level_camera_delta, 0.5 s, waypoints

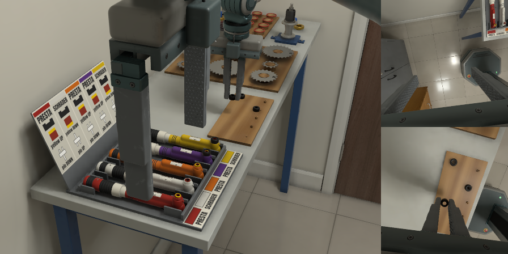R 117 623 1171, 0 100 0, 96 0 -27, 19. L -19 290 426, 0 100 0, 38 0 92, 128. Base. Camera 1542, 0 53 85, 100 -1 0

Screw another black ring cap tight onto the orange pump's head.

R461459383500390500494 L499501499500500500500 B500500500
